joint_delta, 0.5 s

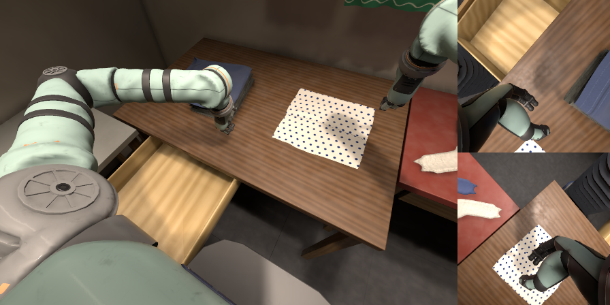R joints 94 33 -67 67 105 -101 -96, 667 -86 978, 81 -1 -59, -59 0 -81, 30, tips 12 18 104, 18 61 105, 4 61 105. L joints 56 76 -56 121 90 -89 -94, 497 288 873, 81 0 -58, 58 -1 81, 39, tips 12 -14 105, 18 -65 105, 4 -65 105. Torso joints 213. Base. Head 31 49. Camera 143 42 1322, 43 34 -83, 51 -85 -9

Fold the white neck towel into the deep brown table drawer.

R500500500500500500500501t500500500i500499500m500500500 L519479495483511485507501t500500500i500500500m500500500 B500500500
